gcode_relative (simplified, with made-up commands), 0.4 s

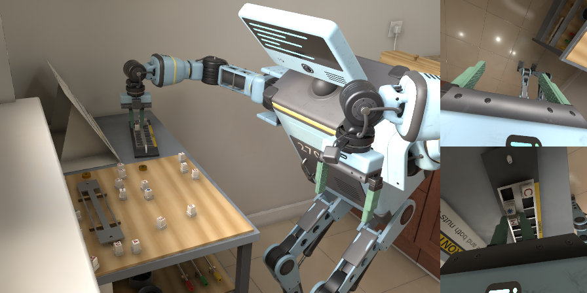R 425 -650 42, 1 0 -100, -93 36 -1, 24. L 420 323 229, 0 0 -100, 0 -100 0, 110. Base. Camera 1058 786 697, -52 -73 -43, -82 57 3

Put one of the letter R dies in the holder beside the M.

T1 G91 G1 X0.0 Y0.0 Z6.5 A0.0 B0.0 C0.0 S30.0
